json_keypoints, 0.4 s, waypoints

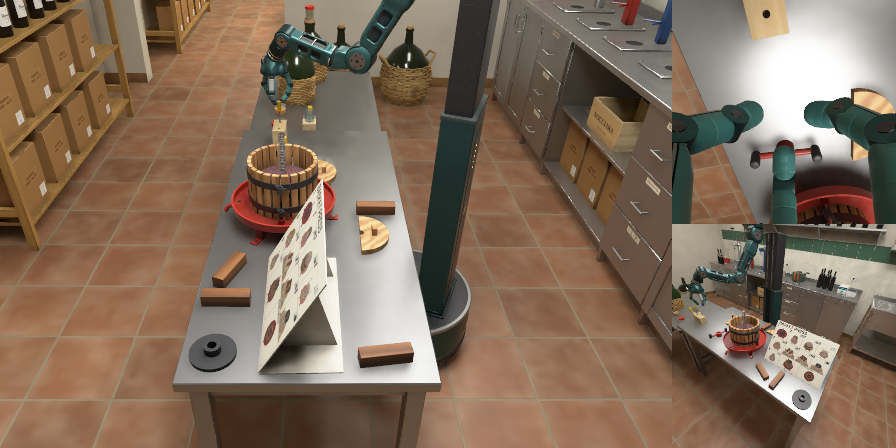R 554 2 223, -4 -2 -100, -96 29 4, 36, tips 0 -26 152, 22 13 152, -23 13 153. Base. Camera -339 1697 982, 29 -77 -57, -93 -37 2
{"arm": {"points": [559.7, 4.3, 342.6, 581.0, -5.8, 221.7, 528.0, 10.5, 223.8], "thumb": [0.0, -26.2, 152.0], "index": [22.3, 12.9, 152.2], "middle": [-22.7, 13.1, 152.6]}, "base": [0.0, 0.0, 0.000]}

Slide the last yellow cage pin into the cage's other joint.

{"arm": {"points": [609.1, -118.4, 331.1, 633.8, -131.1, 211.1, 584.4, -105.6, 211.1], "thumb": [0.0, -26.3, 152.0], "index": [22.5, 12.7, 152.1], "middle": [-23.0, 13.0, 152.6]}}
